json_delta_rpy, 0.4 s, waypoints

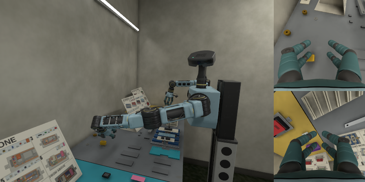R 313 -480 162, 16 -8 -98, 43 90 0, 12, tips 19 -14 131, 19 14 131, -19 14 131, -19 -14 131. L 623 221 77, 10 -76 -64, -99 -14 0, 43, tips 19 30 131, 19 -30 131, -19 -30 131, -19 30 131. Base. Camera 156 1070 521, 31 -94 -15, -95 -31 2

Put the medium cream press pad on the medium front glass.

{"right": {"position": {"x": -1.3, "y": 1.7, "z": 1.3}, "rotation": {"roll": -0.2, "pitch": -0.1, "yaw": 0.0}, "index": {"index_x": 0.0, "index_y": -0.4, "index_z": -0.5}, "middle": {"middle_x": 0.0, "middle_y": -0.4, "middle_z": 0.0}, "ring": {"ring_x": 0.0, "ring_y": 0.4, "ring_z": -0.5}}, "left": {"position": {"x": -1.5, "y": 1.4, "z": 0.5}, "rotation": {"roll": -0.2, "pitch": -0.1, "yaw": 0.0}, "thumb": {"thumb_x": 0.0, "thumb_y": -0.2, "thumb_z": -0.1}, "index": {"index_x": 0.0, "index_y": 0.3, "index_z": -0.1}, "middle": {"middle_x": 0.0, "middle_y": -0.3, "middle_z": 0.0}, "ring": {"ring_x": 0.0, "ring_y": 0.1, "ring_z": -0.1}}, "base": {"forward": 30.4, "left": -30.3, "turn_left": 0.0}}
